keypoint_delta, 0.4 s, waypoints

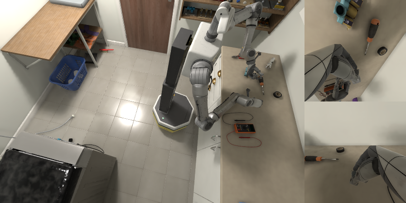R 877 1033 526, 38 76 52, 90 -17 -41, 0, tips 18 41 123, 19 59 124, 7 47 75, -11 44 66. L 937 950 696, 51 0 -86, 0 -100 0, 0, tips 18 -42 122, 19 -60 123, 7 -47 75, -11 -44 67. Base. Camera 1090, 1 90 44, 100 -1 0

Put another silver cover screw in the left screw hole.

R419455463557499446553484452t501503500i500498499m500500501r500500500 L500500500t500498499i500502499m500500501r500500500 B500500500
